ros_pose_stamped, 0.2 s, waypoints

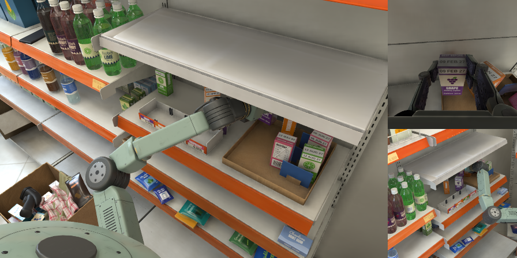R 829 -223 887, 80 -53 -29, -55 -83 0, 51. Base. Camera 70 -172 1417, 72 19 -67, 22 -97 -4
pose: {position: {x: 0.8289, y: -0.2232, z: 0.8868}, orientation: {x: 0.770, y: -0.234, z: 0.569, w: 0.171}}
gripper: {position: 0.0508}
base: {forward: 0.0000, left: 0.0000, turn_left: 0.000}

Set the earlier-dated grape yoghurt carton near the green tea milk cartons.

pose: {position: {x: 0.8242, y: -0.2206, z: 0.8879}, orientation: {x: 0.769, y: -0.233, z: 0.570, w: 0.172}}
gripper: {position: 0.0493}
base: {forward: -0.0001, left: 0.0000, turn_left: 0.000}
